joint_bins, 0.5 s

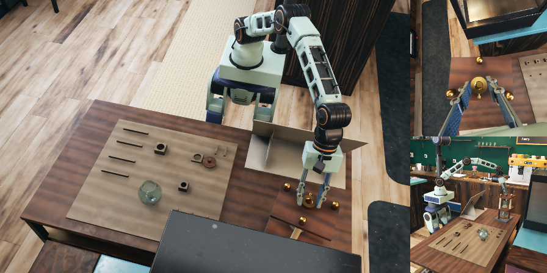R joints -32 47 -7 59 -3 54 24, 688 306 1119, 36 3 -93, 9 -100 0, 42. Torso joints 444. Base. Camera 1271 115 2060, -61 -14 -78, -25 97 1

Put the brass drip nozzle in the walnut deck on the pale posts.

132 138 131 109 132 146 124 59 128 128 128 128
